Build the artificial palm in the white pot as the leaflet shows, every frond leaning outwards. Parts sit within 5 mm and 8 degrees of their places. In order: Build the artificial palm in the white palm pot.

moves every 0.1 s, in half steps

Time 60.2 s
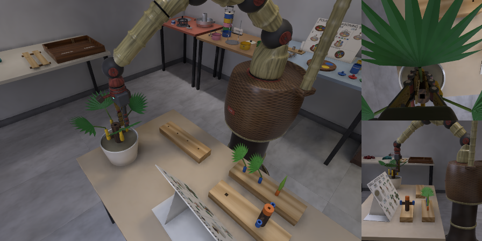C540 R436659436501600501563500422012e517525459

hold
hold
R502498502498500500514
hold
R502496500
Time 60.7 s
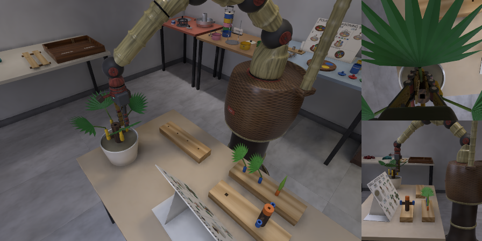C540 R436659436501600500563500422012e517525459

R502496500500500500500
hold
R502494502
R502474502
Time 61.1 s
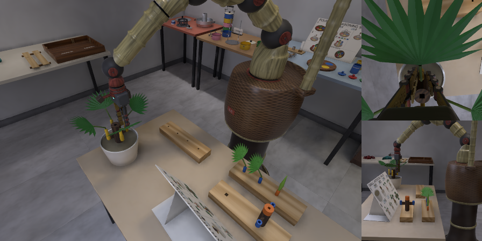C540 R436659436501600500563500422026e517525459

R503450504
R502412502
R510390498500496500536
R527374483500482500500
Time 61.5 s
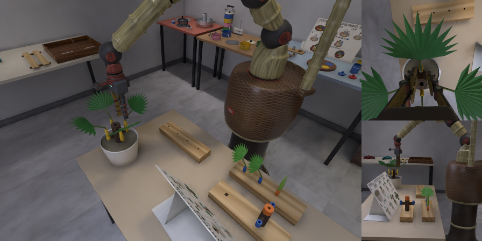C540 R437645436500600500564500423026e522516460

R553382466500466498500
R580406445500450498500
R600432433502438498500
R613458425502430500500
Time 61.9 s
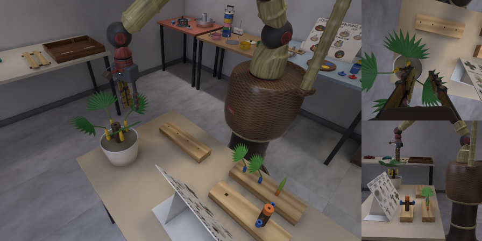C540 R450626426500600500584500446039e535500458

R616470422500426500500
R619486424500424498500
R617492424500424498500
R619502424499424496500
